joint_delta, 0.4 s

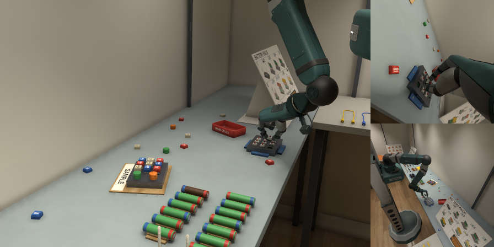R joints 32 82 133 -87 -37, 333 -184 58, 8 -48 -87, 99 -6 13, 2, tips 15 35 124, 15 61 125, 6 44 70. Torso joints 848. Base. Camera 163 833 426, 39 -87 -31, -91 -41 1

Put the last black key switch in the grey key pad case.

R507532470498497498t500502499i500498499m500500500 B500500500
